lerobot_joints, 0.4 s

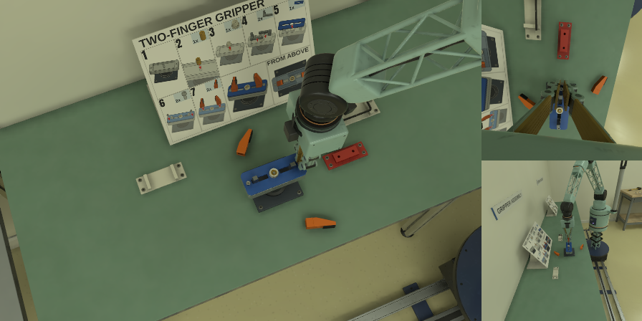R joints -19 44 97 0 39 -30, 803 272 100, 1 0 -100, -76 65 0, 8. Torso joints 164. Base. Camera 680 740 1244, 20 -31 -93, -85 -52 -1
{"j1.pos": -19.4, "j2.pos": 44.4, "j3.pos": 96.7, "j4.pos": 0.1, "j5.pos": 38.6, "j6.pos": -30.1, "grip.pos": 5, "t1.pos": 164.1, "forward.pos": 0.0, "left.pos": 0.0, "turn_left.pos": 0.0}

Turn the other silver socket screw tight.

{"j1.pos": -19.7, "j2.pos": 44.5, "j3.pos": 96.5, "j4.pos": -0.3, "j5.pos": 38.9, "j6.pos": -13.6, "grip.pos": 0, "t1.pos": 164.1, "forward.pos": 0.2, "left.pos": 0.1, "turn_left.pos": 0.0}
